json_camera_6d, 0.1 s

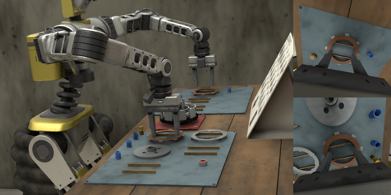R 59 111 1535, 10 97 22, -95 3 31, 64. L 246 -60 2084, 10 97 22, 95 -3 -30, 57. Base. Camera 471, -10 -97 -22
{"right": {"position": [0.059, 0.111, 1.535], "rotation": [-0.295, 0.241, -0.925, -0.950, 0.029, 0.310], "gripper": 0.064}, "left": {"position": [0.246, -0.060, 2.084], "rotation": [0.282, -0.240, 0.929, 0.954, -0.031, -0.298], "gripper": 0.057}, "base": [0.000, 0.000, 0.000]}

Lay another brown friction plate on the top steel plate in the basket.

{"right": {"position": [0.058, 0.106, 1.534], "rotation": [-0.294, 0.241, -0.925, -0.950, 0.029, 0.310], "gripper": 0.069}, "left": {"position": [0.246, -0.060, 2.084], "rotation": [0.282, -0.240, 0.929, 0.954, -0.031, -0.298], "gripper": 0.057}, "base": [0.000, 0.000, 0.000]}
